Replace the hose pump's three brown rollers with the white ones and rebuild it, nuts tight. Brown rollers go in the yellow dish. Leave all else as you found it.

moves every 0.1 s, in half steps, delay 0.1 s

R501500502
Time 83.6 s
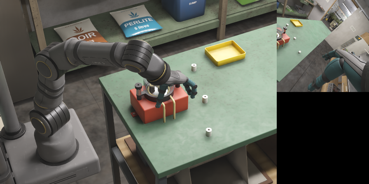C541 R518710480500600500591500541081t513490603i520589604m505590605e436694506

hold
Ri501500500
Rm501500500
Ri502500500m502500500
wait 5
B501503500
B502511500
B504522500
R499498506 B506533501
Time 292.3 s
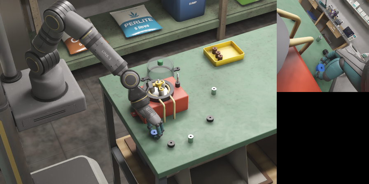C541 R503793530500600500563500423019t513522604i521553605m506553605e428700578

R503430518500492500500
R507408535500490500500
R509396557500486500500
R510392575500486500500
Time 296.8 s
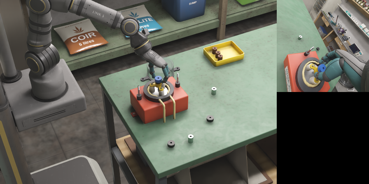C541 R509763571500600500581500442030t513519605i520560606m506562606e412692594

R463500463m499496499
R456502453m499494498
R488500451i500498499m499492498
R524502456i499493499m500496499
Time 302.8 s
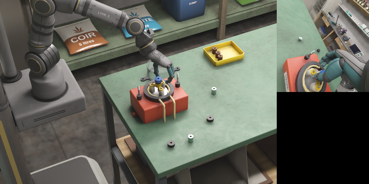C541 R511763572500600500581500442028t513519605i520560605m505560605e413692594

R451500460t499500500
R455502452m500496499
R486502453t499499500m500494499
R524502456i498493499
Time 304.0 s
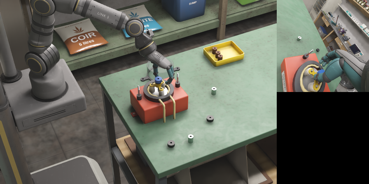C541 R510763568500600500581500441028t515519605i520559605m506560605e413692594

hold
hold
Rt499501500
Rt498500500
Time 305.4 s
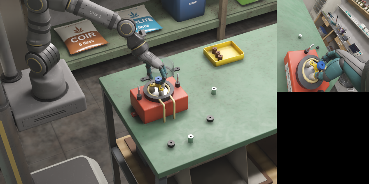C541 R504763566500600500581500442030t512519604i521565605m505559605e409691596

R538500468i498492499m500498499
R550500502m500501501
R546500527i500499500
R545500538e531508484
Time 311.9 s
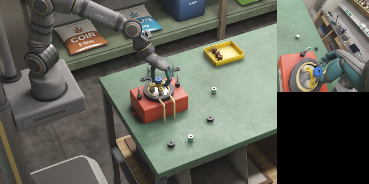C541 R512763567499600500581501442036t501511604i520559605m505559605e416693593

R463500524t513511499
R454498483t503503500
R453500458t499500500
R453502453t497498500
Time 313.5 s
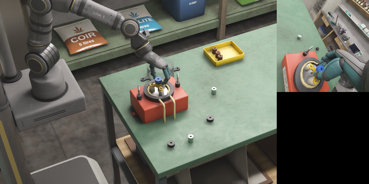C541 R509763568500600500581500441025t517522604i520559605m505560605e412692594

Rt496497500
hold
R500500500500486500500t498497500i500501500m500501500
R500500500501460502500
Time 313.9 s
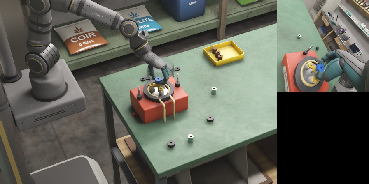C541 R508763568500600500581500442028t513520604i520559605m505560605e412692594

R500500500503436500500i500501500
R502500499502422499500
R503498498500430497500
R503498498498454497500
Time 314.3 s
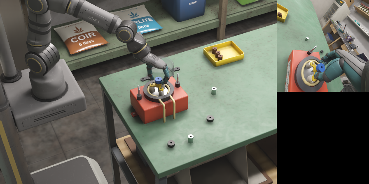C541 R508764568499600501596501471030t513518604i520560605m505561605e411692593

R504498499
hold
Rt500504500i500495500m500495500
R500500500500498500500
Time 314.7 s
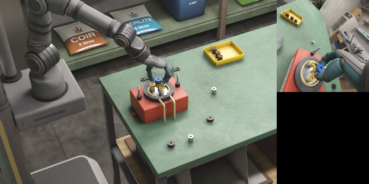C541 R508763568500600500599500485029t513519604i520559605m505560605e412692593

Rt500504500i500495500m500495500
Rt500503500i500495500m500495500
Rt500503500i500495500m500495500
Rt500499500i500499499m500499499
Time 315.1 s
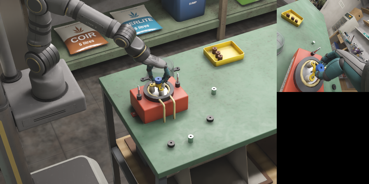C541 R508763568500600500599500486021t513522604i520554605m505555606e412692593

Rt501510498i499495498m500495498
Rt502520493i498490496m500490495
Rt503527489i498486495m500487494
Rt502525490
Rt502525490i498485495m499486494
hold
R501498502500508500500i497486495
R501498502500524500500
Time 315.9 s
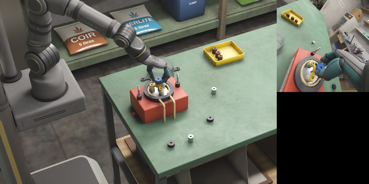C541 R508763568500600500599500485016t513524604i521553605m505553605e412692593

R501498502500540500500
R501498502500548500500
R502498499500552500500
R502498499500554500500
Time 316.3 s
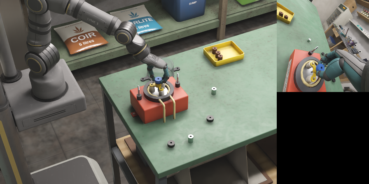C541 R508763568500600500593500463016t510525604i521552605m505554605e411692594

R500498497500554500500t507525490
R500498497500554500500
R500498497500550500500t510525490
R500498497499540498500
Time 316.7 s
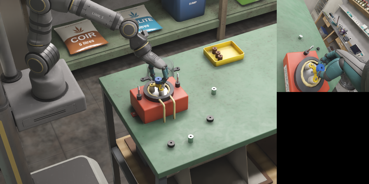C541 R509763568500600500579501438016t508525604i521552605m505554605e413692594

R499498498499530498500
R499498498500522500500
R499498498500520500500t512526489
R500500500500496500500
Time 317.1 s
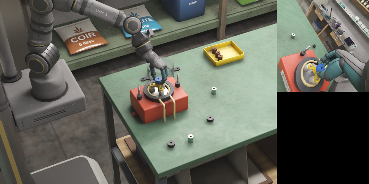C541 R509763568500600500569500428016t508525604i521551605m505555605e414692595

hold
hold
hold
Rt513526489i496487495
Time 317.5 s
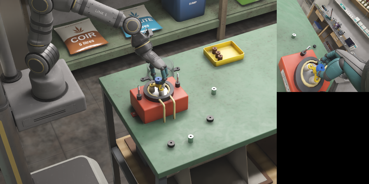C541 R508763568500600500572500431016t509525604i521552605m505554605e414692595

Rt509518494i497492497m500490496
Rt502504499i500498499m500498499
Rt500499500i501500500m500501500
Rt500499500i500501500m500501500
Rt500498500i500502500m500501500
Rt500498500i500502500m500502500
Rt500497500i500503500m500503500
Ri500503500
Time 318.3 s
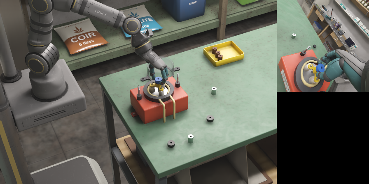C541 R508763568500600500572500431023t508521604i522555605m505558606e414692595

R502494499t501498500i500502500m500501500
R502476499t502500500i499501500
R501460504t503498500i499503500m500501499
R502450516500498500500i499503500
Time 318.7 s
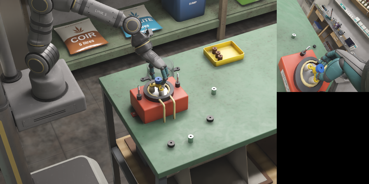C541 R508761568500600500572500430027t510519604i521558605m505559605e413692595

R504456538500496500500t502499501m500501500
R507478571500494500500i499501500
R506504599500494500500
R508526621500494500500t501500500
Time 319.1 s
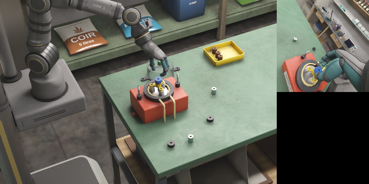C541 R509756575500600500573500432030t512518605i520560605m505561605e411692596

R508540628500494500500
R509550632501494502500
R509556629501494502500
R508556625501494502500
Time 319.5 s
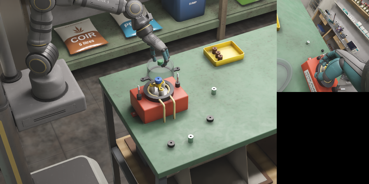C541 R510762595500600500575500434030t513518605i520560605m505561605e415693598

R507552613500492500500
R506542592
R505530565502494499500
R503518536
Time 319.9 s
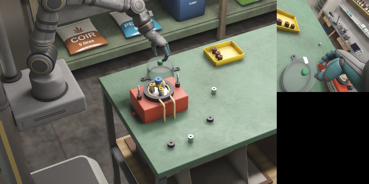C541 R511771614500600500578500437030t513518605i520560605m505561605e422694601

hold
R501502504500498500500
hold
hold
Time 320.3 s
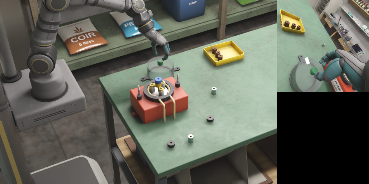C541 R511772616500600500579500438030t513518605i520560605m505561605e422695601

R500518500
R498536501
R498548501
R500546500
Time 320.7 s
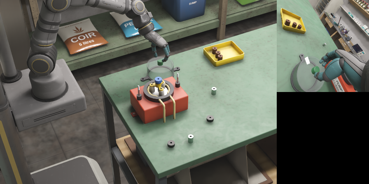C541 R511777616500600500579500439030t513518605i520560605m505561605e424695601

R500534500
hold
hold
Rt500503500i500498500m500497500
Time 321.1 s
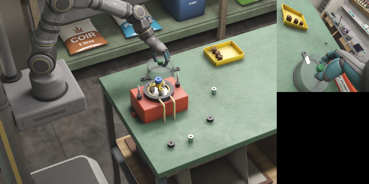C541 R511780616500600500579500438030t513518605i520560605m505560605e426696602

Rt500505500i500496500m500495500
Rm500495500
Rt500506500i500496500m500495500
Rt500505500i500496500m500495500
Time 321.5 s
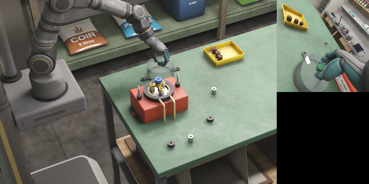C541 R511780616500600500579500439022t513522605i520556605m505556606e426696602

Rt500505500i500496501m500499500
Rt500506499i500496500
Rt500502499i500499499m500498499
Rt501508498i499497499m500494498
Rt501513496i499494498m500491497
Rt502517495i499492498m499491497
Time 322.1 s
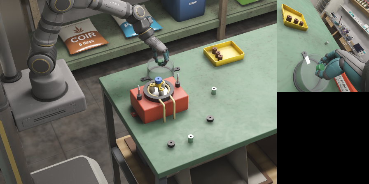C541 R511780616500600500579500439015t513526604i520553605m505553605e426696602

hold
Rm499491497
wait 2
R502480499
R502458499
R501420492
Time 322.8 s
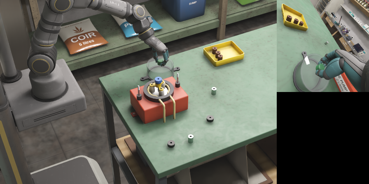C541 R511777616500600500579500439015t513526605i520553605m505553606e425696601

R500392480t500511496i499495498m500494497
R497374464t500513496i499494498
R497370447t501514496i498493498m500493497
R496376427t501516495i498492498m500492497
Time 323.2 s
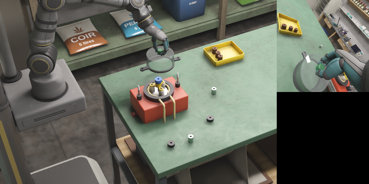C541 R511760611500600500579500438015t513526604i520553605m505553605e417693600

R494388408
R494404391
R494420378500498500500i499492497
R494442368
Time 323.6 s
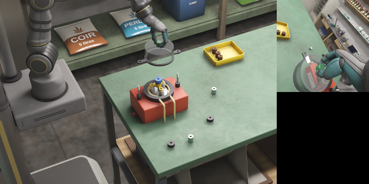C541 R510743595500600500579500439015t513526604i520553605m505553605e410692598

R492462362
R493488367
R492512382
R495530415
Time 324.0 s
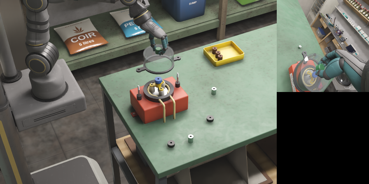C541 R509740574500600500579500439015t513526604i520553605m505553605e408691597

R498536451
R500528477
hold
hold
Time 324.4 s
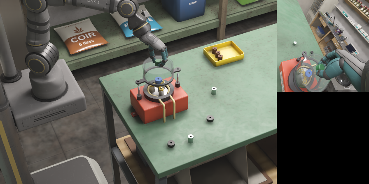C541 R508745568500600500579500439015t513526604i520553605m505553605e409691596

hold
R501500502
hold
R501502502
R500506500500498500500
R500510500500496500500
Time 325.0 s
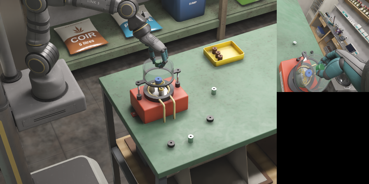C541 R508745568500600500580500439015t513526604i520553605m505553605e409691596

R500510500
R500508500
R500506500
R500506500
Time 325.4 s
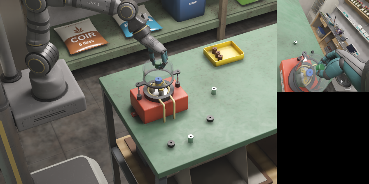C541 R508747568500600500580500441015t513526604i520553605m505553605e409691596

R502506499
R503506500
R503506500
R501506502
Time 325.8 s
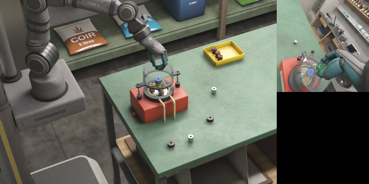C541 R508748568500600500580500441015t513526604i520553605m505553605e409691596

hold
R500502500
hold
Rt500516495
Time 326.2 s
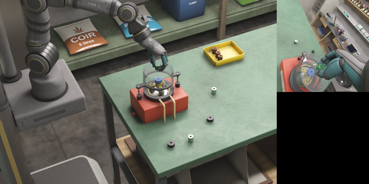C541 R508749568500600500580500441015t513526604i520553605m505553605e409691596

hold
hold
R500514500
R502528499
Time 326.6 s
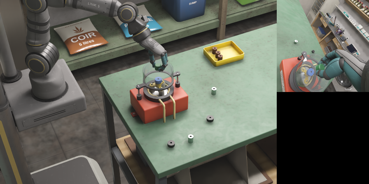C541 R508749568500600500580500441015t512526604i520553605m505553605e409691596

R502542499
R502546499
R500540500
R500532500
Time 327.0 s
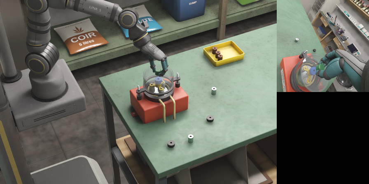C541 R508756568500600500580500440015t512526604i520553605m505553605e410692595

hold
hold
hold
hold
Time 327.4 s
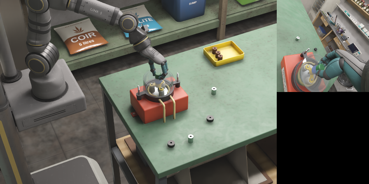C541 R508758568500600500580500440017t512524605i520553605m505553606e411692595

R501502502t500508498i499496499m500496499
Rt500499500i500499500m500499500
Ri500501500m500501500
Rt500499500i500502500m500502500
Rt500498500i500502500m500503500
Rt500497500i500503500m500503500
R502502499t500496500m500504500
Rt500496500
Rt500496500m500503500
hold
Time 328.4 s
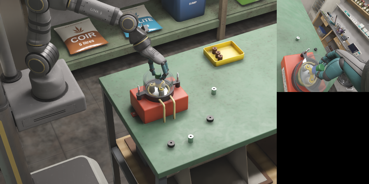C541 R508758568500600500580500441024t512521604i520557605m505558605e411692595

R500492500t500497500
R500474500
R506456501t500499500
R512446503500498500500t500501500m500499500
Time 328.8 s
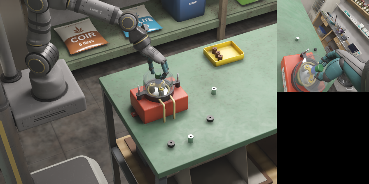C541 R508754568500600500580500441027t512518604i520557605m505559605e410692595

R530456510498496501500t500502500
R558478519498494501500i500501500m501499500
R584506526500492500500
R605532530500492500500e593528476
